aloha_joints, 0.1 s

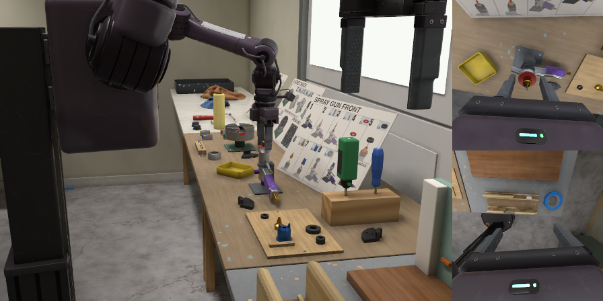R joints 159 -3 105 104 52 63 155, 304 -529 442, 0 0 -100, 0 -100 0, 110. L joints 110 51 -127 83 -70 15 120, 529 371 151, 0 0 -100, 0 -100 0, 52. Torso joints 818. Base. Camera 7 -950 505, 28 93 -26, 96 -29 -1
[1.915, 0.899, -2.224, 1.446, -1.217, 0.256, 2.095, 0.47, 2.777, -0.051, 1.838, 1.823, 0.912, 1.100, 2.712, 1.00, 0.818, 0.000, 0.000, 0.000]

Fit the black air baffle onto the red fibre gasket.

[1.925, 0.900, -2.221, 1.447, -1.229, 0.260, 2.093, 0.47, 2.777, -0.051, 1.838, 1.823, 0.912, 1.100, 2.712, 1.00, 0.818, 0.000, 0.000, 0.000]
